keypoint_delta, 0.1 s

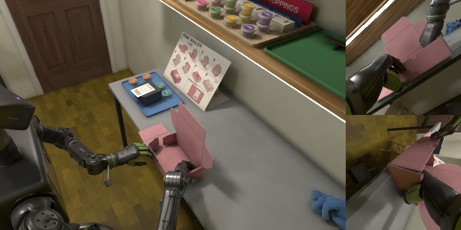R 85 953 631, 70 68 22, -50 24 83, 4, tips 16 38 123, 20 58 124, 4 56 123, -12 52 120, -27 56 109. L -112 932 713, 68 68 29, -62 74 -26, 30, tips 15 -24 124, 21 -69 125, 4 -70 125, -13 -70 121, -27 -72 109. Base. Camera 1775, 0 68 73, 100 0 0

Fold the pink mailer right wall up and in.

R495518498505493506509491498t503526488i500488496m500498499r500500500l500500500 L497496498487514494512486504t500512500i500488500m501483501r500489500l500488500 B500500500
